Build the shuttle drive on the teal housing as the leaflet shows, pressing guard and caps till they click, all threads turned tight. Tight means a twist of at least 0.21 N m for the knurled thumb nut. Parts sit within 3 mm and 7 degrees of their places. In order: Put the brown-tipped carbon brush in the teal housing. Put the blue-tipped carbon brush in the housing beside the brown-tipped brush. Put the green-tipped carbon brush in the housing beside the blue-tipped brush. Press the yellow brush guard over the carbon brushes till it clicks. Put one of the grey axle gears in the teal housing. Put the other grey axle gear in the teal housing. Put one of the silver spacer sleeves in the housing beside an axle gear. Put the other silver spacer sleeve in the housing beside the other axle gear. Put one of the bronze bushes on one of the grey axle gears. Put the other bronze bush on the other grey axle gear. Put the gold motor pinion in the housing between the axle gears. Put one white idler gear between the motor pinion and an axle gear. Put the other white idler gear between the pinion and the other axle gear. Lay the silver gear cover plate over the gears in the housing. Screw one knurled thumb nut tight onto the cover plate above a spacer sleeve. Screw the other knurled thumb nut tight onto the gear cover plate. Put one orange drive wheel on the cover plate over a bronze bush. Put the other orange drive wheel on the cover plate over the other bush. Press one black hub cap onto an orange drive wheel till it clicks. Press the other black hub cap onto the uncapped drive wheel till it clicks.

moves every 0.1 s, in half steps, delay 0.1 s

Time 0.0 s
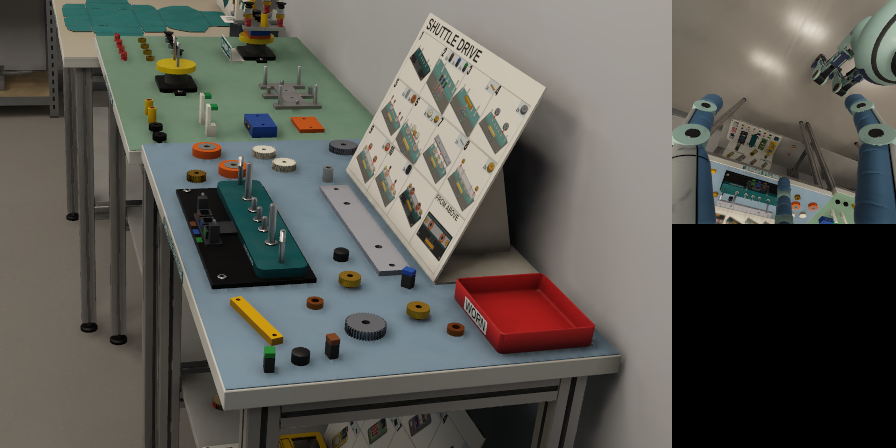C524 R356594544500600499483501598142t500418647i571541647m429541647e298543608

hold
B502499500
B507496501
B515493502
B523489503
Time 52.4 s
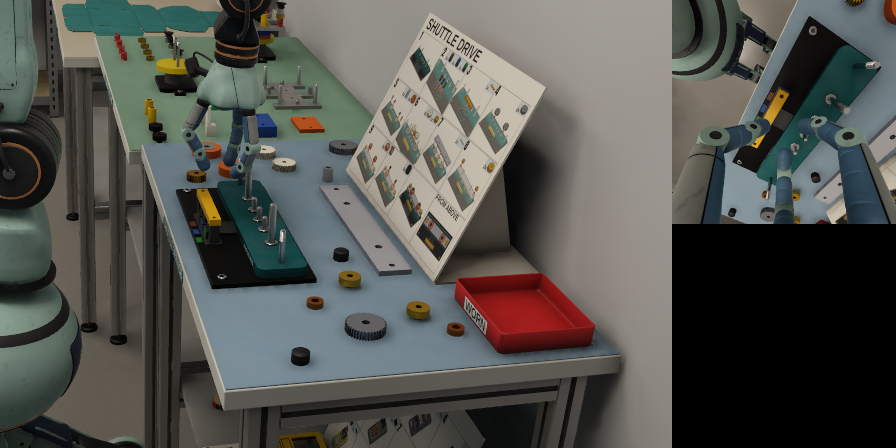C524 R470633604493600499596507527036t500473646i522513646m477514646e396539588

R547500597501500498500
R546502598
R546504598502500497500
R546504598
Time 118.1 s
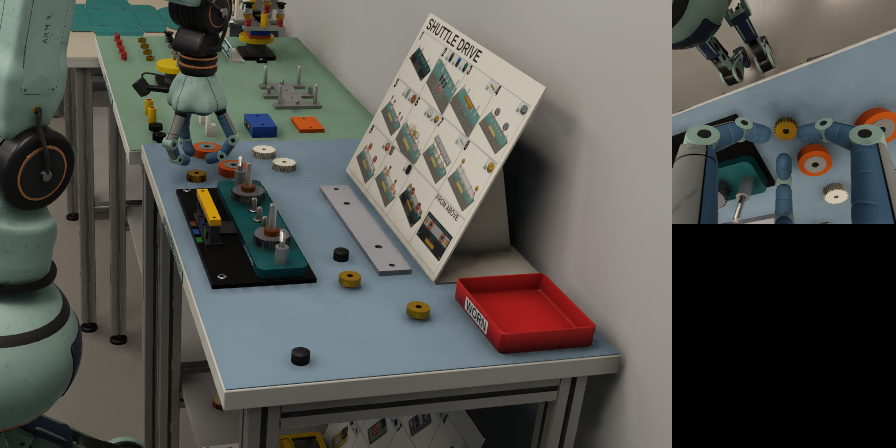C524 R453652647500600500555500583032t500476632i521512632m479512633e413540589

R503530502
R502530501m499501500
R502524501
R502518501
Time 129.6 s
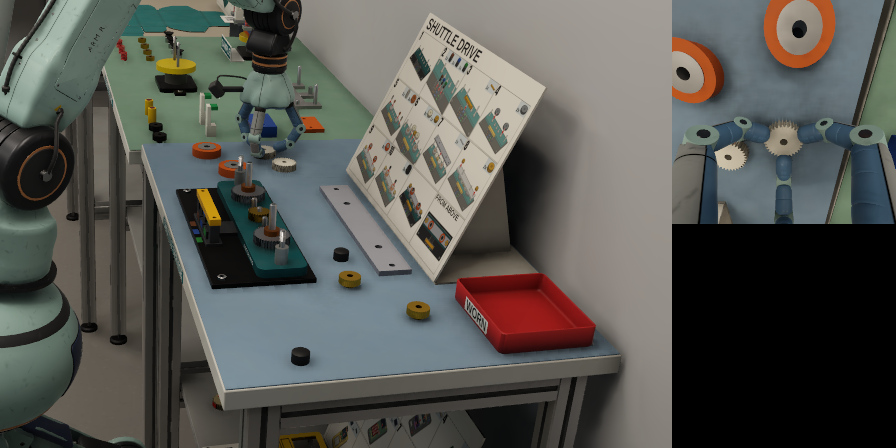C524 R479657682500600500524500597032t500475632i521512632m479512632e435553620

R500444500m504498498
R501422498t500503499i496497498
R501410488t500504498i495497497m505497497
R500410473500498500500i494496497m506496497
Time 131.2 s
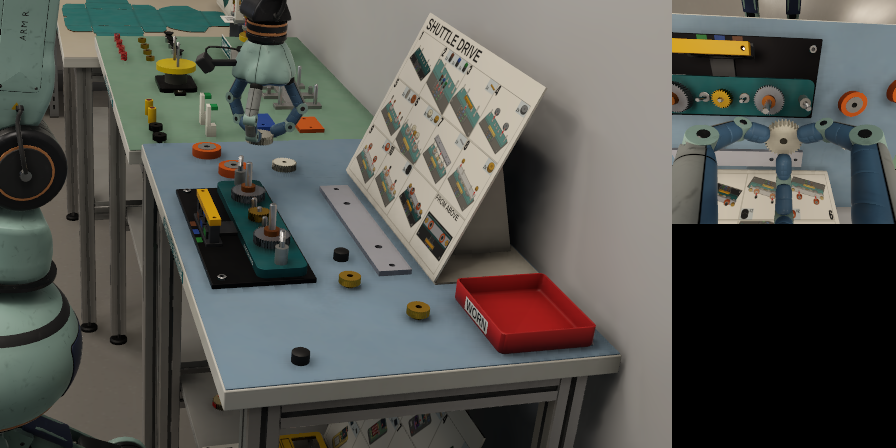C524 R479632620500600501520499598032t500475632i521512632m480511632e405539588

R501540422
R500562444497498500500
R501558471
R500542490
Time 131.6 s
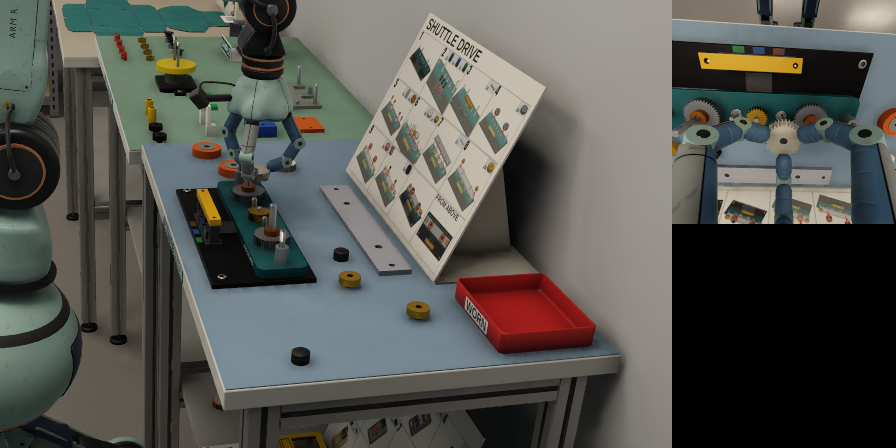C524 R479641607500600501519499598032t500475632i521512632m480511632e404539589

R500522497
Rt500505498i494496497m506496497
hold
Rt500505497
hold
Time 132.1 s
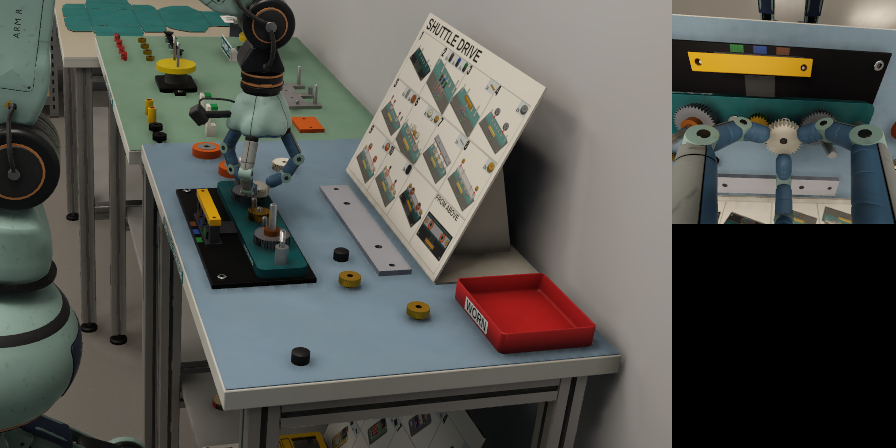C524 R479645607500600500519500598032t500475632i521512632m480511632e406539590

hold
R499504502501502498500
R500508503502504497500
R500508503
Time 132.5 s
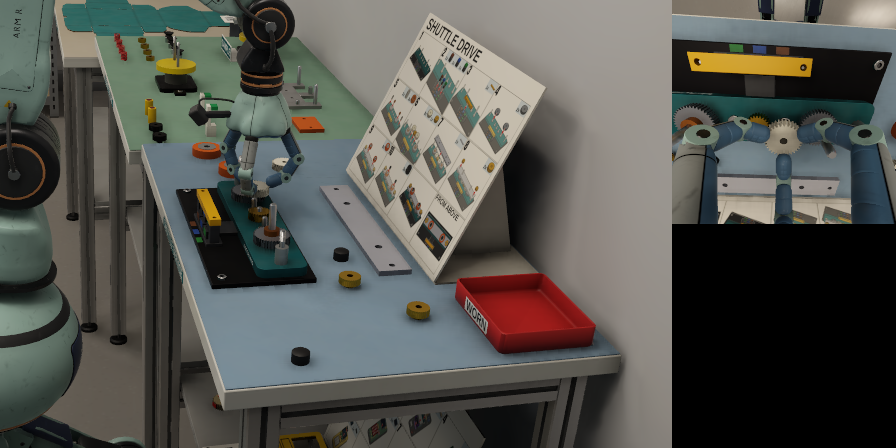C524 R479646607500600500519500598032t500475632i521512632m480511632e406539590

R500508500
R500510500
R500510500
R500506500
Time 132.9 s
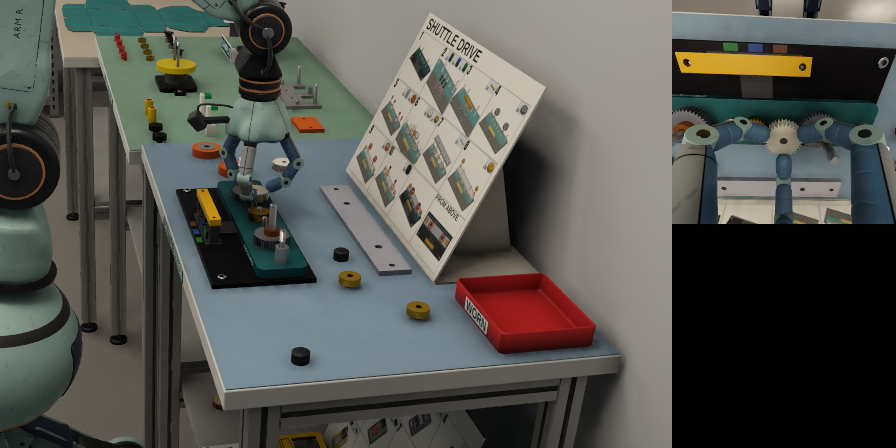C524 R479648607501600501520499598032t500475632i521512632m480511632e407539590

hold
Ri495495497m505495496
R500500500
R500502500
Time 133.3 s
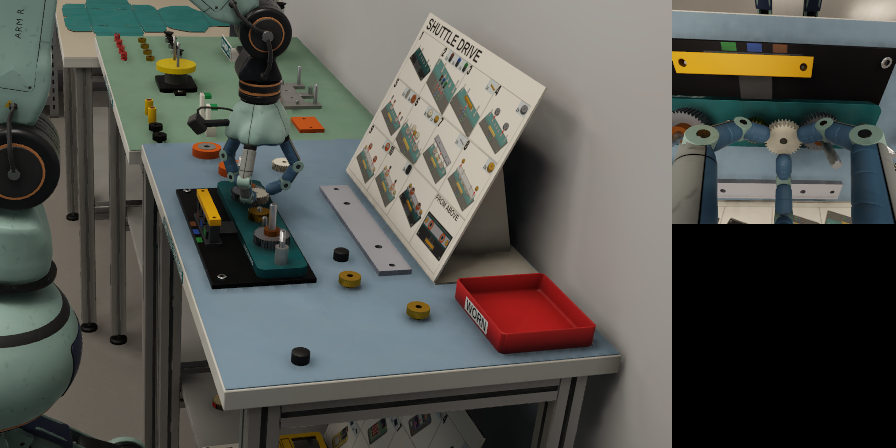C524 R479648607501600501520499598032t500475632i521512632m480511632e407539590

R500508500
R500512500
R500510500
R500506500
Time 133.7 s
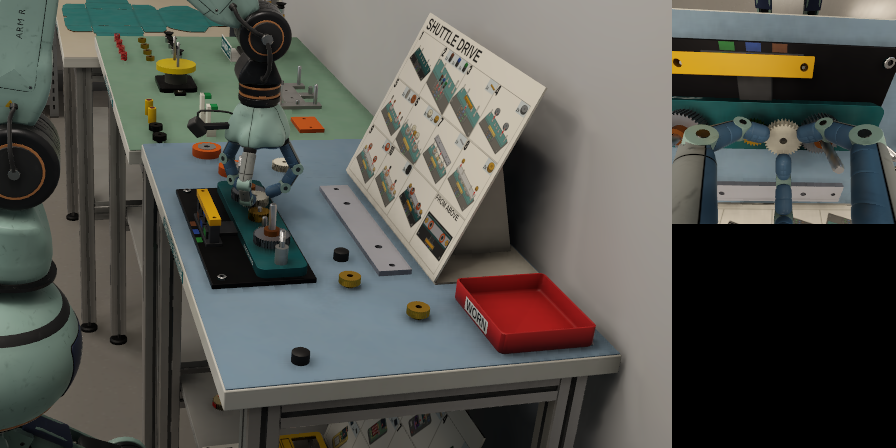C524 R479650607501600501520499598032t500474632i521512632m480511632e408540590

R500504500
hold
hold
hold
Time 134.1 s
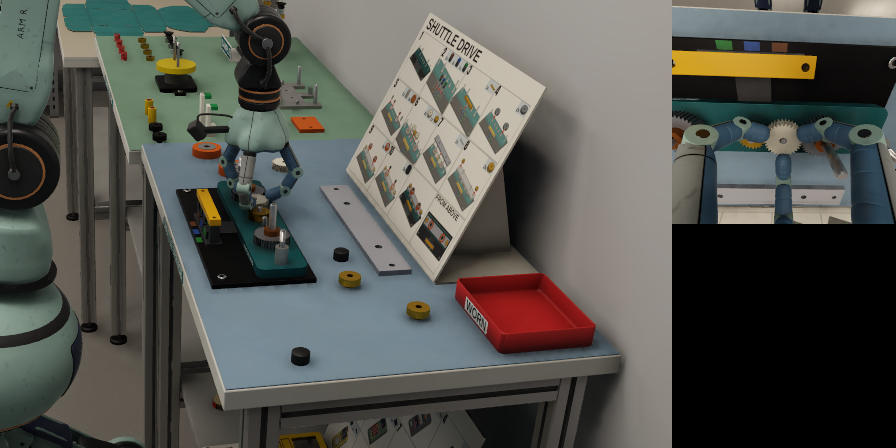C524 R479651607501600501520499598032t500474632i521511632m480511632e409540591

Rt500503499i498498499m503498499
Rt500499500i499500500m501500500
Rt500498500i502501500m498501500
Rt500495500i504502500m496502500
Rt500494500i506504500m493504500
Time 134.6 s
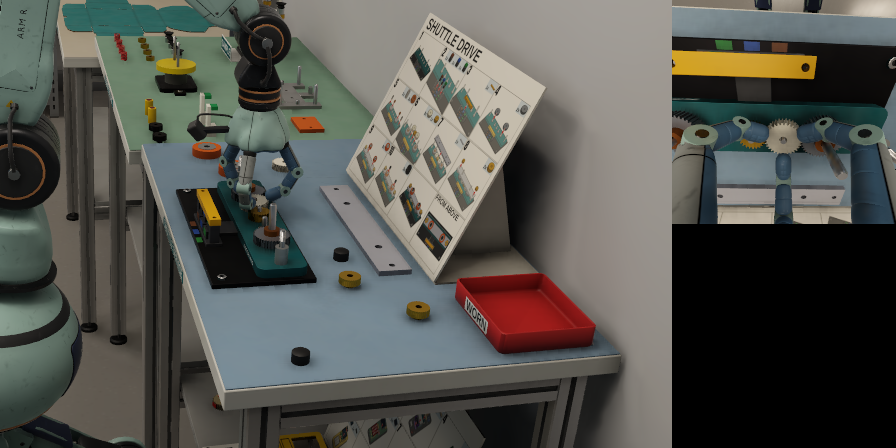C524 R479651607501600501520499598034t500473632i522512632m479511632e409540591

Rt500496500
hold
hold
R500492500m500501500
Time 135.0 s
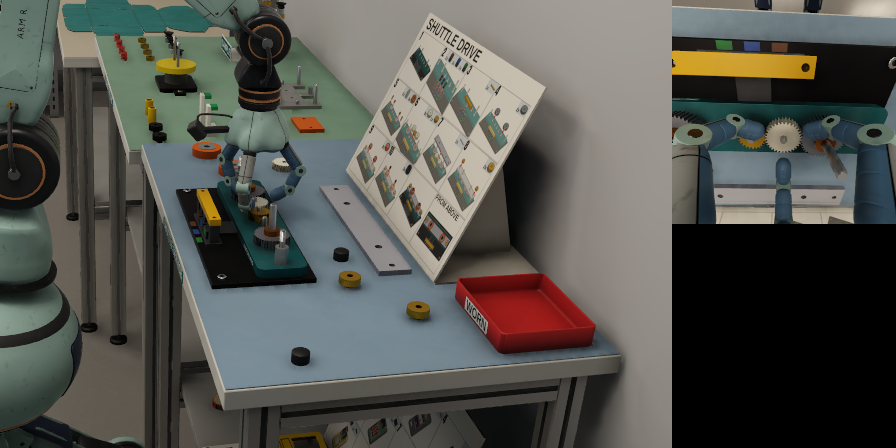C524 R479651607501600501520499598046t500468632i527515632m473515632e409540591

R500480500
R500460503
R500436507
R504432530
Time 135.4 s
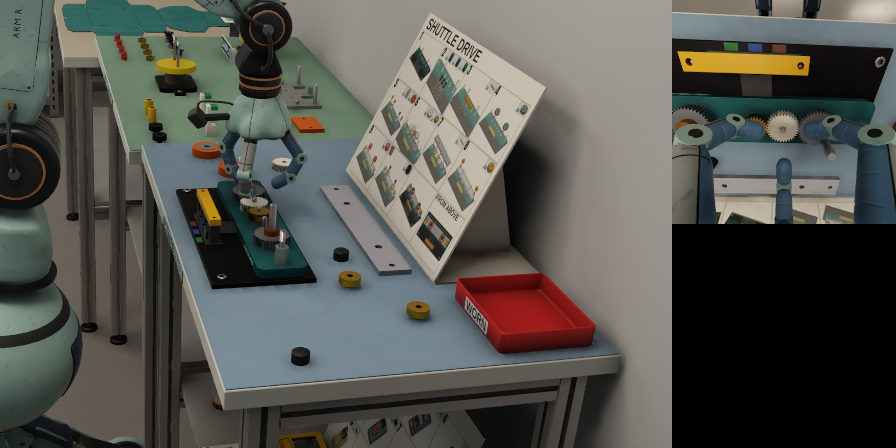C524 R479644608501600501520499598047t500468632i527515632m473516632e406539590

R510450563500502503500
R514472588
R517490598
R515500601500500500500
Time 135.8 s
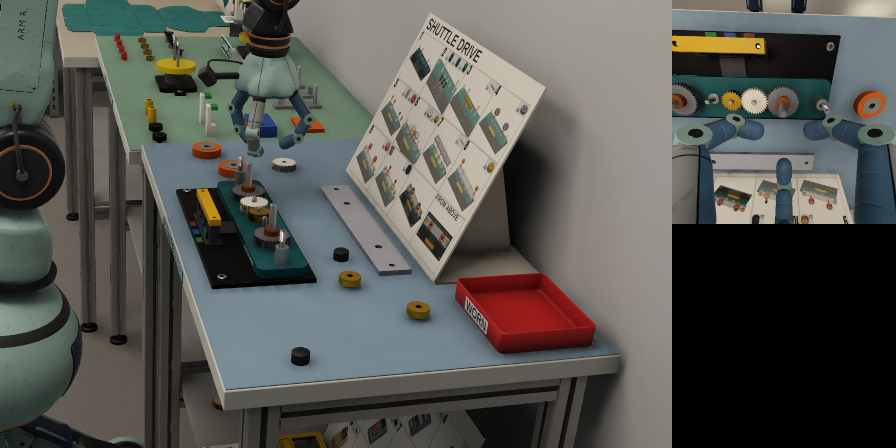C524 R482634622501600501521499598047t500468632i527515632m473516632e407539588

R513502602500502500500
R515502604
R515502604
R513510602502500501500
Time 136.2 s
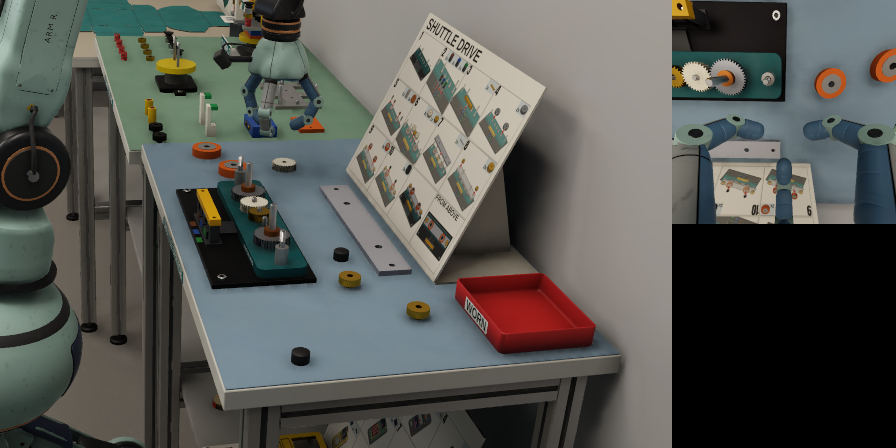C524 R485634645501600500522500597047t500468632i527515632m473516632e418542594

R513520600502502501500
R512540587
R510564563
R506570536
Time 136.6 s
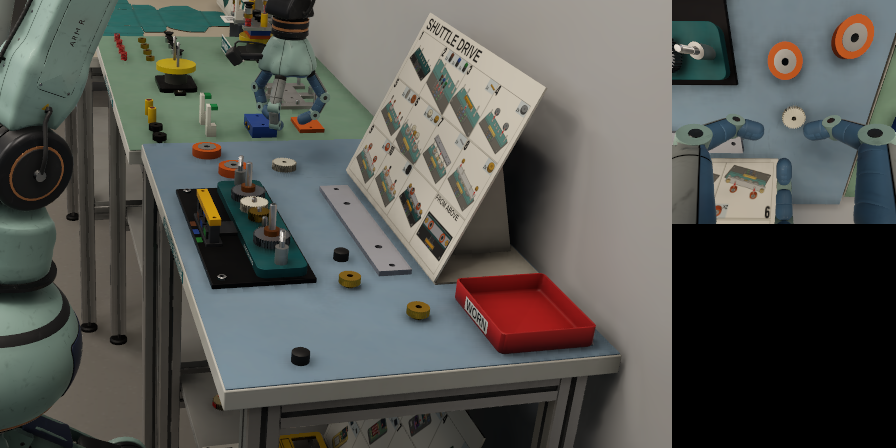C524 R488643666500600500523500597047t500468632i527516632m473516632e432548608

R502558514
R499536502500502500500
R498514499
R500504500
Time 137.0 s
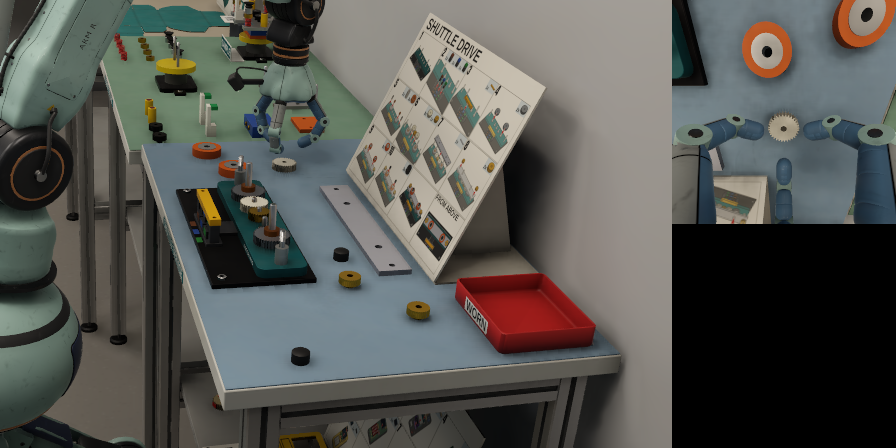C524 R488651668500600500524501597047t500468632i527516632m473516632e435550612

hold
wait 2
R503518500
R504534501
R504536501
